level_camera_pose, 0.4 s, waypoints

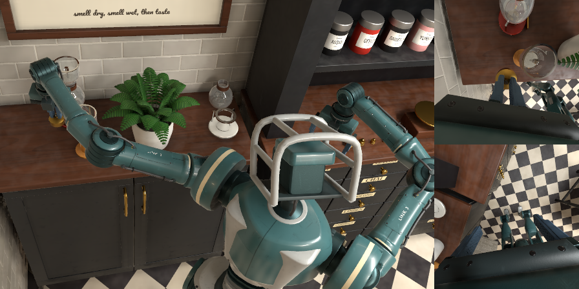R 500 1038 956, 0 100 0, 81 0 -59, 110. L -365 1085 1015, 0 99 16, 100 1 -3, 12. Base. Camera 1315, 10 75 65, 99 -14 0
R625759489500600500581500441110 L409771504500599516600501497012 B500500500

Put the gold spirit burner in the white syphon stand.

L429742513499599516600500503000
